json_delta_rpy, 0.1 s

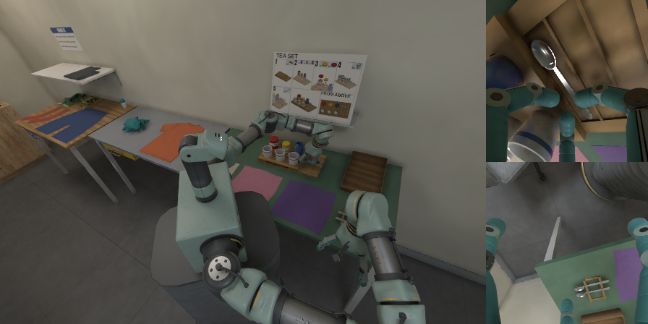R 410 -191 197, 0 0 -100, 0 100 0, 142, tips 0 -82 147, 71 41 147, -71 41 147. L 538 418 34, -22 26 -94, 71 -62 -34, 21, tips 0 18 132, 15 -9 133, -17 -10 133. Base. Camera 120 -455 892, 5 75 -66, 98 -18 -13

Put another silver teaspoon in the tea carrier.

{"left": {"position": {"x": 4.1, "y": -6.2, "z": 5.5}, "grip": 0.14}}
